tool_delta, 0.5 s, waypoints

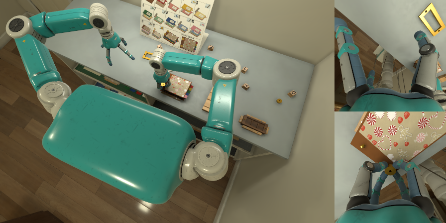R -73 794 452, 0 100 -1, -47 -1 -88, 20, tips 0 -16 123, 16 0 123, 0 16 123, -16 0 123. L -295 665 566, 0 100 0, 46 0 89, 124, tips 0 69 123, 94 0 110, 0 -69 123, -96 0 108. Base. Camera 845, -6 94 34, 100 6 0

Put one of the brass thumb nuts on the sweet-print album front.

R501499500500499587485t500509496i487498494m500488495r513498494 L500500500500500500499t500500500i502500498m500500500r500500500 B500500500
